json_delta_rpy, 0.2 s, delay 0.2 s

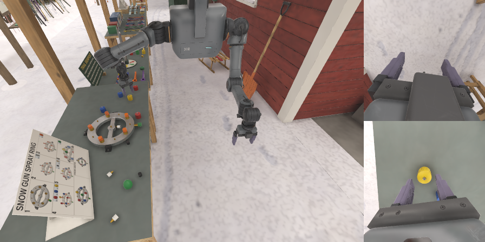R -30 -536 68, 0 0 -100, 54 -84 0, 54. L 542 206 48, 0 0 -100, 0 -100 0, 94. Base. Camera 1157 -175 832, -73 4 -69, 8 100 -3

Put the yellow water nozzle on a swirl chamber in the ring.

{"right": {"position": {"x": 0.5, "y": -0.2, "z": -15.6}}}
